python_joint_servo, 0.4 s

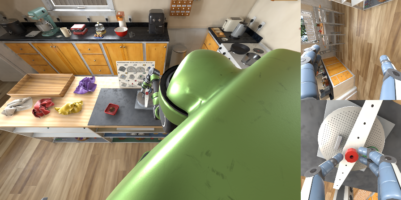R joints 47 21 81 41 -110 84, 467 -535 142, 1 0 -100, -50 -87 -1, 33, tips 0 -25 146, 12 24 147, -12 25 147. L joints 30 -18 140 0 -107 0, 408 408 267, 71 41 -57, -49 -28 -82, 126, tips 0 75 145, 12 -74 147, -12 -74 147. Torso joints 768. Base. Head -54 56. Camera 74 -59 922, 33 -45 -83, -81 -59 0
right.servo_j([0.822, 0.368, 1.406, 0.718, -1.917, 1.470])
right.gripper.move(0.033)
right.move_thumb(0.000, -0.025, 0.146)
right.move_index(0.012, 0.024, 0.147)
right.move_middle(-0.012, 0.025, 0.147)
left.servo_j([0.520, -0.306, 2.439, -0.002, -1.865, 0.004])
left.gripper.move(0.126)
left.move_thumb(0.000, 0.075, 0.145)
left.move_index(0.012, -0.074, 0.147)
left.move_middle(-0.012, -0.074, 0.147)
torso.move(0.768)
base.move(0.000, 0.000, 0.000)
head.move(-0.938, 0.974)

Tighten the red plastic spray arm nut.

right.servo_j([0.820, 0.361, 1.418, 0.716, -1.887, 1.518])
right.gripper.move(0.008)
right.move_thumb(0.000, -0.018, 0.146)
right.move_index(0.012, 0.018, 0.147)
right.move_middle(-0.012, 0.016, 0.147)
